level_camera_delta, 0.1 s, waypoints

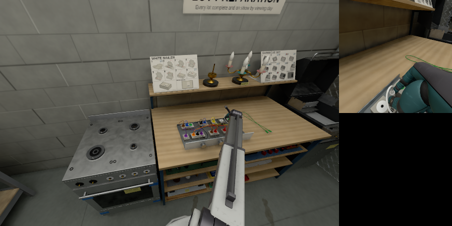R 525 722 869, -28 83 48, 86 0 52, 0, tips 15 44 122, 16 65 123, 6 33 72, -8 30 65, -17 31 58. Base. Camera 826, 0 61 79, 100 0 0

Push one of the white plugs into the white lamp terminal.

R492513512500500499500t502516493i502487497m500499499r500499498l501500501 B500499500
